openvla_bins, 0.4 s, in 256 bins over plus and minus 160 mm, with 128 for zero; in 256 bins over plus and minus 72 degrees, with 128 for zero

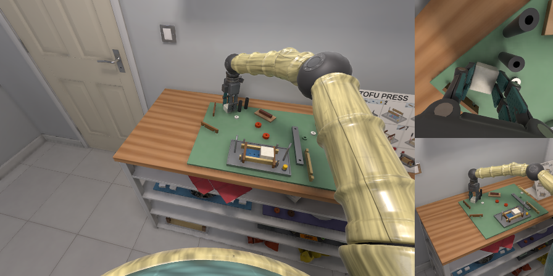R 123 -182 1033, 0 71 70, 41 64 -65, 45. Base. Camera 641, 0 -72 -70

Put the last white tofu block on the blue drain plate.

137 141 81 128 134 134 103 128 128 128
